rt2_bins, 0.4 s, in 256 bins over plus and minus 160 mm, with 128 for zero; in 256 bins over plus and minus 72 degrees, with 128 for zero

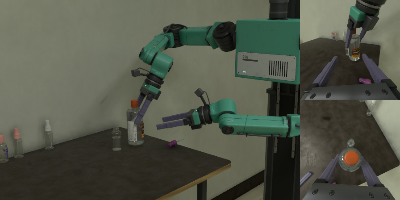R 433 -348 111, 44 -22 -87, -45 -90 0, 61. L 393 -242 107, 50 -83 -24, -86 -51 0, 80. Camera 1397 722 523, -68 -70 -23, -71 70 -2

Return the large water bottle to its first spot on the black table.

0 137 65 129 128 128 128 84 128 128 128 128 128 128 0
